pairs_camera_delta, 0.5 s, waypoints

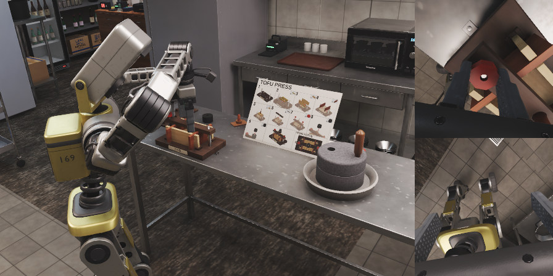R -63 -54 1232, 6 89 45, 26 42 -87, 110. L -185 -117 1983, 6 89 45, 99 0 -13, 31. Base. Camera 1760, -6 -89 -45

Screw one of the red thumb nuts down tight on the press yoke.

R: position x=+0 y=+0 z=+0 | L: position x=+1 y=+0 z=+0 rotation rx=+2.7 ry=+41.0 rz=+20.6 grip=-6 | base forward=+0 left=+0 turn_left=+0.0
